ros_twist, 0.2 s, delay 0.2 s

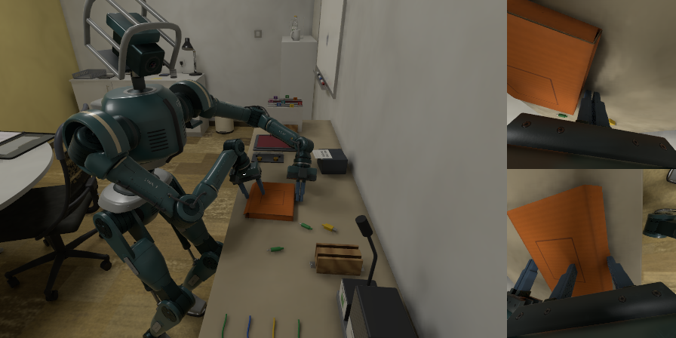R 342 173 815, 29 18 -94, -89 -31 -34, 55. L 503 234 797, 14 -57 -81, 94 34 -8, 3. Base. Camera 762 -697 1435, -39 79 -47, 90 43 -2

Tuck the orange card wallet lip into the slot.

right_twist: {linear: {x: 0.039, y: 0.014, z: -0.006}, angular: {x: -0.05, y: 0.11, z: 0.00}}
right_gripper: {position: 0.055}
left_twist: {linear: {x: -0.026, y: -0.008, z: 0.001}, angular: {x: 0.00, y: 0.00, z: 0.00}}
left_gripper: {position: 0.007}
cmd_vel: {linear: {x: 0.000, y: 0.000}, angular: {z: 0.00}}
